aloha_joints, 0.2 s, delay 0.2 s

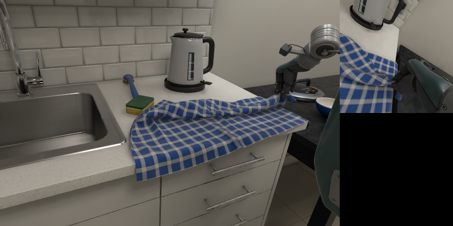R joints 112 76 -114 120 -120 68 -114, 507 -304 61, 0 0 -100, 97 -26 0, 0, tips 13 37 125, 20 50 125, 3 49 125, -13 47 122, -28 49 109. Torso joints 663. Camera -32 380 354, 81 -39 -44, -41 -91 3
[1.960, 1.332, -1.991, 2.103, -2.101, 1.179, -1.988, 0.00, 0.013, 0.037, 0.125, 0.020, 0.050, 0.125, 0.003, 0.049, 0.125, -0.013, 0.047, 0.122, -0.028, 0.049, 0.109, 0.663]

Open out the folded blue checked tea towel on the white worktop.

[2.005, 1.220, -1.985, 1.966, -2.007, 1.176, -2.036, 0.00, 0.017, 0.060, 0.117, 0.020, 0.039, 0.121, 0.005, 0.044, 0.123, -0.012, 0.048, 0.122, -0.028, 0.049, 0.109, 0.662]
